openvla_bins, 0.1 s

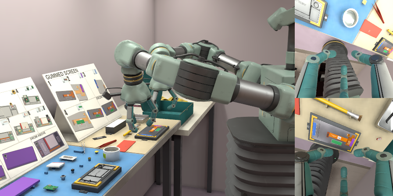R 58 49 1532, 3 97 26, 49 -24 84, 56, tips 0 -38 137, 31 18 137, -30 18 136. L -27 84 1168, 10 90 43, -58 -30 76, 46, tips 0 31 147, 27 -15 147, -27 -15 146. Camera 458, -1 -98 -20

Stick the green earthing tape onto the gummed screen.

129 123 129 126 132 131 99 128 128 128 128 128 128 128 128 128 128 128 128 128 128 128 82 128 128 128 128 128 128 128 128 128
